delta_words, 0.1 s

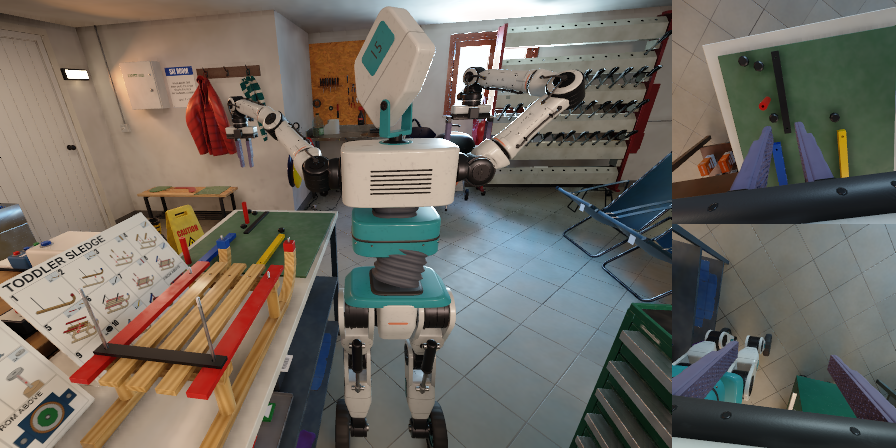R 487 236 1188, 0 100 0, 100 0 -5, 128. L -421 294 1394, 0 100 0, 98 0 -18, 32. Base. Camera 602, -2 40 92, 100 4 0

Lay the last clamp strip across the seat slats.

R right 0 L left 1 down 26 near 1 B500500500
